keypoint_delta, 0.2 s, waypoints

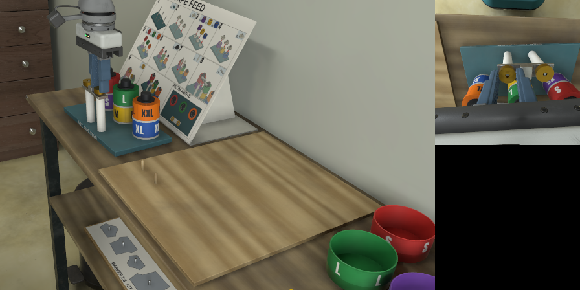R -223 376 997, -1 100 0, -65 0 76, 25. Camera 1319, 3 45 89, 100 -7 0

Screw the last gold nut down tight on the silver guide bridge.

R499499501509500498491500500
